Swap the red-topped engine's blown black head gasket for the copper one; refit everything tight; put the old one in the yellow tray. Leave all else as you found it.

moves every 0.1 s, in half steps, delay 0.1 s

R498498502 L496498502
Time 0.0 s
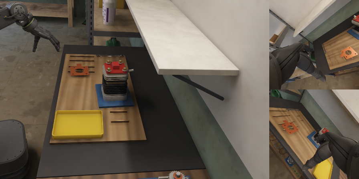C533 R412626512500600500592500540080t513490603i518589604m503590605r489590602l476588586e338604455 L398580598500600500408500460081t513510603i518411604m503410605r489410602l476412586e319529640

Lm500501500
Li498500500m500516499r500509501l500502501
Li497500500m500537488r500536496l502520506
R496498500 Li496500500m501547468r502554473l505545497
Li497500500m502535463r502544457l506551473
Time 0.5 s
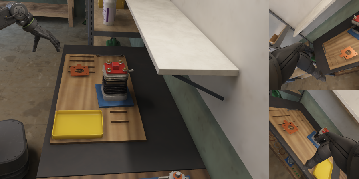C533 R412626512500600500592500540080t513490603i518589604m503590605r489590602l476588586e338604455 L398580598500600500408500460064t513510603i514411604m504456584r490458587l480447589e319529640

Lm501515473r502520462l503532461
Ll502510471
Lm500501495l500500486
Lm500500496r500499496
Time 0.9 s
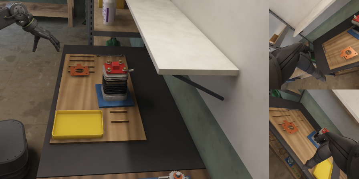C533 R412626512500600500592500540080t513490603i518589604m503590605r489590602l476588586e338604455 L398580598500600500408500460060t513511603i513412604m505463565r491467559l482468553e319529640

Rm500499500 Lr500500498l500500498
Ri498500500m500484499r500491501l500498501 Ll500500499
Ri496500500m500463488r500464495l502480506 Lr500500499
Ri496500500m501453468r502447473l505455497
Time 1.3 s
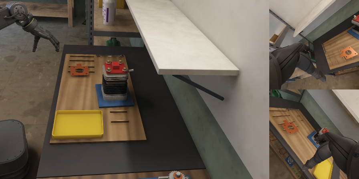C533 R412626512500600500592500540073t513490603i515589604m503561599r489565601l477575591e338604455 L398580598500600500408500460061t513511603i513412604m505463562r492467556l482468550e319529640

Ri497500500m502465463r502457456l506449473
Rl503468461
Rm501496489l502490471
Rm500499495l500500486
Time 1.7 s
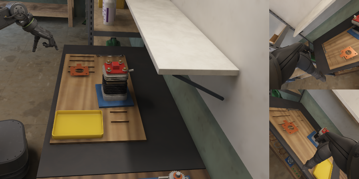C533 R412626512500600500592500540060t513489603i513589604m505536567r491533560l482532555e338604455 L398580598500600500408500460061t513511603i513412604m505463562r492467556l482468550e319529640

Rm500500496r500501496 Li500501500
Rt500506501i500495501r500501496 L497506512500502500500t500494501i500506501
Rt500511501i500489501 L497518528500506500500t500489501i500511501
Rt500512501i500487501 L497536554500510500500t500488501i500511500
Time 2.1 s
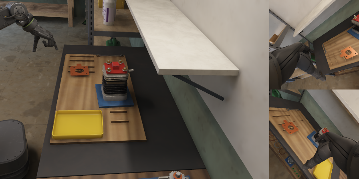C533 R412626512500600500592500540052t513495604i513583605m505536563r491534556l482532551e338604455 L398582600500600500408500462051t513505604i513419606m505463562r492467556l482468550e319529642

Rt500512500i500487500 L498550580500514500500t500487500
Rt500512500i500487500 L498560596500516500500t500488500i500508499e496538594
Rt500513500i500488500 L498566602500518500500t500488500i500511500e494546600
Rt500512500i500488500 L498568602500518500500t500488500i500512500
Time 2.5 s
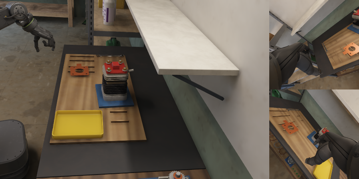C533 R412626512500600500592500540025t513512605i513564605m505536563r491534555l482532551e338604455 L398594618500600500404500472027t513488605i513434606m505463562r492467556l482468550e318535658

Rt500510500i500489500 L496568602500518500500t500490500i500512500
Rt500508500i500495500 L496566600500518498500t500492500i500505500
Rt500502500i500496500 L496566602500518498500t500498500i500505500
Rt500503500 L498568602500518500500t499497500i499503500e475552568
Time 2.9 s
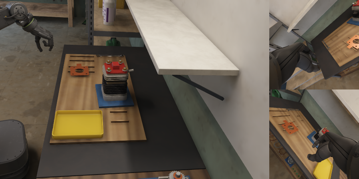C533 R412626512500600500592500540014t513520605i513557605m505536563r491534555l482532551e337604455 L398604634500600500402500482015t513480605i513442606m505463562r492467556l482468550e314544674

Rt500504499i500495499m500500499l501501499 L498568602500518500500t500496499i500506499e475558564
Rt501513497i502487496m500500498r500500498l501501498 L498568602500518500500t501485496i502515495m500500498r500499498l501499498e475574568
Rt500503499i500497499m500501500r501500500l501500500 L498568602500518500500t500497499i500504499m501500500r500499500l501500500
Rt500498501i499504501m500500501r500500501 L498564600500516500500t500502501i499495501m500500501
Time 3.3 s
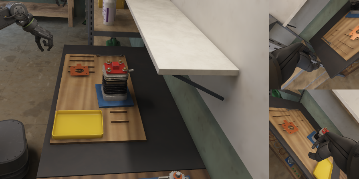C533 R412626512500600500592500540001t513528603i514548603m505536561r492534555l482533549e337604455 L398617653500600500400500494000t513471602i514453603m505463561r492466555l482467549e309557686

Rr500500501l500500501 L497560592500516500500r500500501l500500501
L497548574500512498500i499495501
L497532550500508498500
Ri500501500 L497516528t500501500
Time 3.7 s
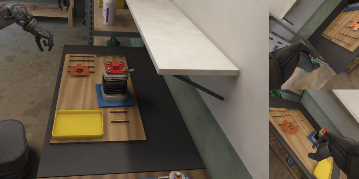C533 R412626512500600500592500540010t513523605i513555605m505536563r492534556l482533550e337604455 L398627667500600499400500502010t513476604i513445605m505463562r492466556l482467550e305566692

hold
hold
hold
hold
hold
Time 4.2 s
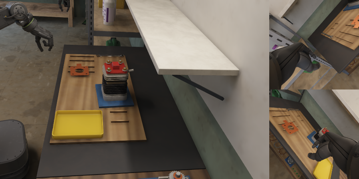C533 R412626512500600500592500540010t513523605i513555605m505536563r492534556l482533550e337604455 L398627668500600500400500503010t513477604i513445605m505463563r492466556l482467550e305567693

R496498502
L496498500
R496496502
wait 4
R498500500
R498502500502502500500
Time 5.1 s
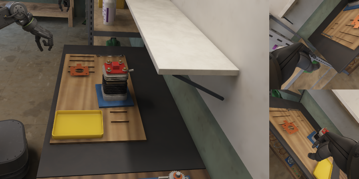C533 R412626512500600500592500540010t513523605i513555605m505536563r492534556l482533550e338604455 L398627668500600500400500503010t513477604i513445605m505463563r492466556l482467550e305567693

R500504498504504500500
R502504496508506501500e500520504
R504508496510508501500
R506510499514510503500e501530506
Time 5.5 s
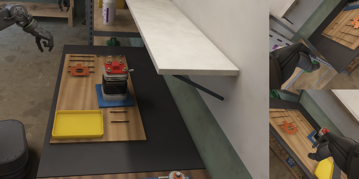C533 R413627512499600504593499537010t513523605i513555605m505536563r492534556l482533550e337607455 L398627668500600500400500503010t513477604i513445605m505463563r492466556l482467550e305567693

R508514503516512504500e503536508
R509516507519512506500e507544513
R513522515521512506500e510548517
R513526525525512509500e516554522
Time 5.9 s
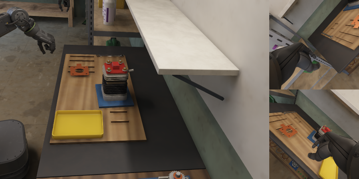C533 R415631514496598518596499529010t513523605i513555605m505536563r492534556l482533550e338614457 L398627668500600500400500503010t513477604i513445605m505463563r492466556l482467550e305567693

R514530540531512511500e521558528
R514532560537510516500e529564535
R512534584540508520500e538566544
R507532609544504525500e549568555
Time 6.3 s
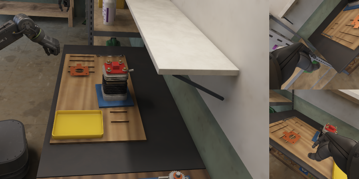C533 R418637526487591540597504523010t513523605i513555605m505536563r492534556l482533550e343625463 L398627668500600500400500503010t513477604i513445605m505463563r492466556l482467550e305567693

R502526637545500529500e560564566
R496516662545496533500e571558578
R485504683541490534500
R472488696537482536500
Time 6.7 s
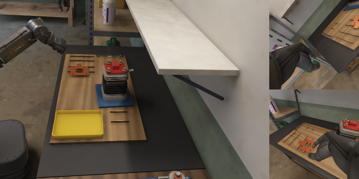C533 R417640552470575559595516527010t513523605i513555605m505536563r492534556l482533550e355636476 L398627668500600500400500503010t513477604i513445605m505463563r492466556l482467550e305566693

R459472705529476535500e598518606 L496498502
R443460707521472532500e603498611
R427454704511470527500e603474613
R412452690500470522500e599456617
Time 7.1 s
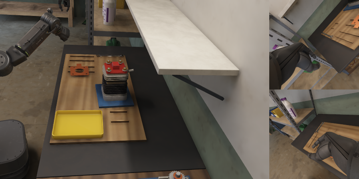C533 R405632594443557560582532548010t513523605i513555605m505536563r492534556l482533550e373637496 L398627668500600500400500502010t513477604i513445605m505463563r492466556l482467550e304567693

R402456673488470515500e595434616
R396466652479474508500e587414615
R399480628472478501500e575398608
R409494601464484494500e562382605
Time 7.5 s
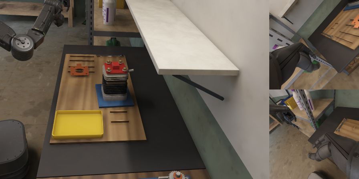C533 R387627621432561541572543555010t513523605i513555605m505536563r492534556l482533550e389623517 L397627669500600500400500503010t513477604i513445605m505463563r492466556l482467550e304566693

R424508575459492488500e547374593
R447518551456500479500e531370588
R473526529454506473500e519362574
R499526510457512468500e505364567 Le506498497
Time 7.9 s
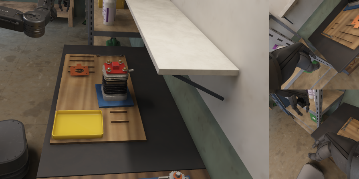C533 R378631629439576524576547544010t513523605i513555605m505536563r492534556l482533550e396599533 L397627669500600499400500503010t513477604i513445605m505463563r492466556l482467550e304566693

R525524494460520462500e492366556
R546516483464524460500e483378547
R563508472468526459500e474382542
R574496465472528459500e469394533
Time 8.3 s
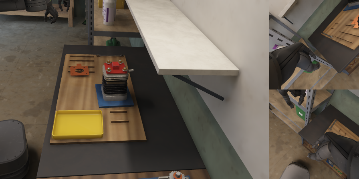C533 R386635627462592511591535523010t513523605i513555605m505536563r492534556l482533550e394576542 L397627669500600499400500503010t513477604i513445605m505463563r492466556l482467550e304566693

R578484462478528460500e465404527
R576476460482528462500e466418523
R572470459485526466500e466430519
R562468462489522471500e468442515
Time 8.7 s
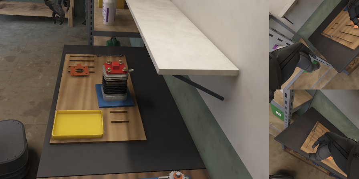C533 R401632620485599503599514503010t513523605i513555605m505536563r492534556l482533550e387560546 L397627669500600499400500503010t513477604i513445605m505463563r492466556l482467550e304566693

R552470467492518475500e473456511
R539474474494514479500e479468510
R526482481495510485500e487480507
R511490489
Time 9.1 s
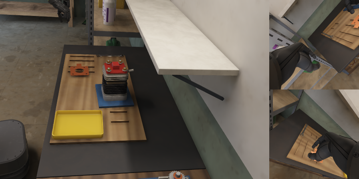C533 R411627615500600500600500492010t513523605i513555605m505536563r492534556l482533550e383553547 L397627669500600499400500503010t513477604i513445605m505463563r492466556l482467550e304566693

hold
hold
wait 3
R499500494
hold
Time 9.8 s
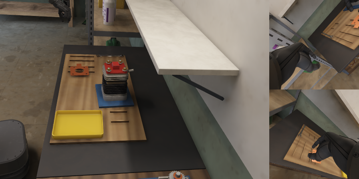C533 R411627615500600500600500492010t513523605i513555605m505536563r492534556l482533550e383552547 L397627669500600499400500503010t513477604i513445605m505463563r492466556l482467550e304566693

hold
hold
hold
B501498499
B503491498
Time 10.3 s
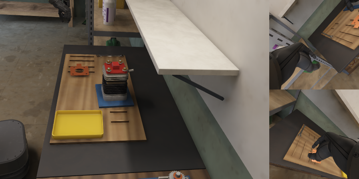C533 R411627615500600500600500492010t513523605i513555605m505536563r492534556l482533550e383552547 L397627668500600499400500503010t513477604i513445605m505463563r492466556l482467550e305566692

B507482496
B510473493
B513466490
B516458489
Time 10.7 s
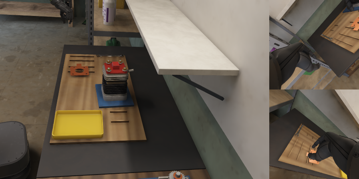C533 R418627606500600499600500490010t513523605i513555605m505536563r492534556l482533550e391552536 L405627660500600499400500504010t513477604i513445605m505463563r492466556l482467550e316566683

B519451488
B521446486
B522442484
B523439484
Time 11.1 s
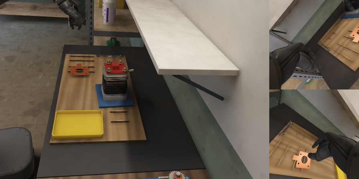C533 R436627584500600500599500486010t513523605i513555605m505536563r492534556l482533550e406552514 L425627638500600499400500508010t513477604i513445605m505463563r492466556l482467550e337566664

B524436483
B524435483
B524436483
B523438484
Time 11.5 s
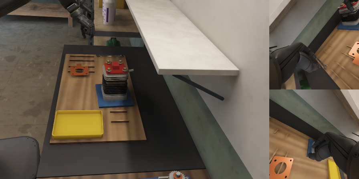C533 R459627550500600500598500481010t513523605i513555605m505536563r492534556l482533550e424552486 L452627605500600499401500514010t513477604i513445605m505463563r492466556l482467550e362566640

B522441484
B521445485
B519450487
B517457489
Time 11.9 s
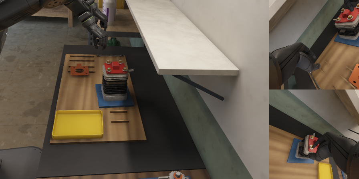C533 R474627526500600500597500477010t513523605i513555605m505536563r492534556l482533550e438552461 L469627581500600500402500518010t513477604i513445605m505463563r492466556l482467550e383566617

B514464490
B511471492
B508479495
B504489497
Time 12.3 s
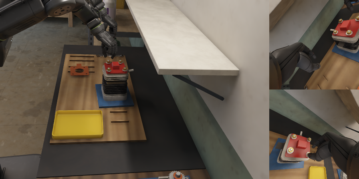C533 R485627508500600500597500474010t513523605i513555605m505536563r492534556l482533550e445552447 L482627563500600500402500521010t513477604i513445605m505463563r492466556l482467550e394566605

hold
hold
hold
hold
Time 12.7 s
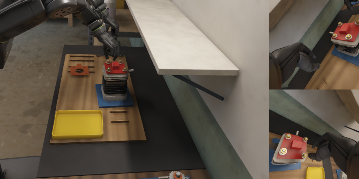C533 R485627508500600499597500474010t513523605i513555605m505536563r492534556l482533550e445552446 L481627563500600499402500521010t513477604i513445605m505463563r492466556l482467550e395566604

hold
hold
hold
hold
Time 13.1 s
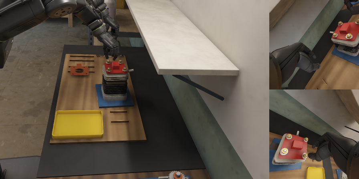C533 R485627507500600500596500474010t513523605i513555605m505536563r492534556l482533550e445552446 L482627563500600499402500521010t513477604i513445605m505463563r492466556l482467550e395566604

hold
hold
hold
hold
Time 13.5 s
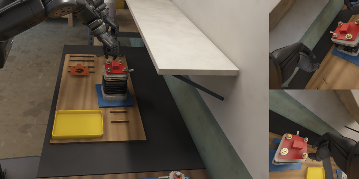C533 R485627508500600500597500474010t513523605i513555605m505536563r492534556l482533550e445552446 L482627563500600499402500521010t513477604i513445605m505463563r492466556l482467550e395566604

R491514491500504500500
R485526488502506500500
R487524489
hold
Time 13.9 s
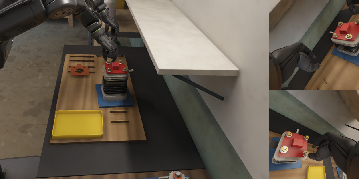C533 R483631506500600500596500471010t513523605i513555605m505536563r492534556l482533550e446553446 L482627563500600499402500521010t513477604i513445605m505463563r492466556l482467550e395566604

hold
hold
R498512498500502500500
R498524496
R498534496500502500500
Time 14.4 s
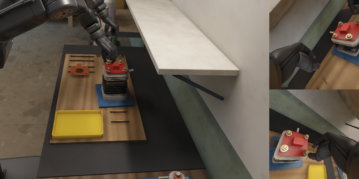C533 R483633506500600500596500471010t513523605i513555605m505536563r492534556l482533550e447554446 L482627563500600499402500521010t513477604i513445605m505463563r492466556l482467550e395566604

R498536496500502500500
R498534496500504500500
R497530494t500504500i500499500
R496520496t500506500i500496500
